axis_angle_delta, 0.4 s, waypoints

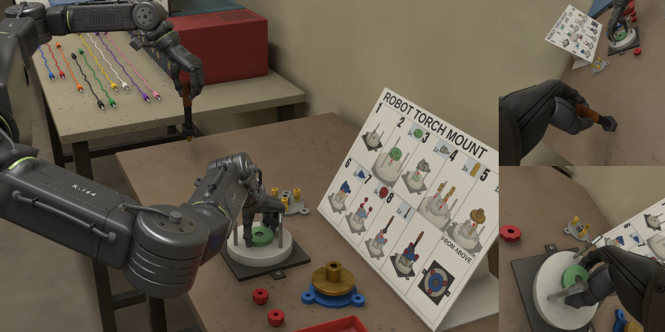R 525 -60 42, -1 1 -100, 79 61 -1, 51, tips 13 5 105, 20 70 106, 5 69 105, -8 35 47, -18 35 43. L 463 360 190, 0 0 -100, -76 65 0, 15, tips 13 -24 104, 19 -52 106, 3 -50 105, -10 -45 102, -23 -46 92. Base. Camera 260 -1041 715, 22 86 -46, 97 -25 -2

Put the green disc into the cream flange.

right position: 0.0 0.0 1.3; rotation: -0.53 -0.85 0.01 0.6; gripper: 6.7; thumb: 0.0 -0.8 0.0; index: 0.0 1.0 0.0; middle: 0.0 1.1 0.0; ring: 0.0 -0.1 0.1; little: 0.0 -0.1 0.2
left position: 0.0 0.0 0.1; gripper: 0.0; thumb: 0.3 -1.4 -0.4; index: -0.2 1.3 -0.4; middle: -0.1 0.2 -0.1; ring: 0.0 0.0 0.0; little: 0.0 0.0 0.0
base: 0.0 0.0 0.0
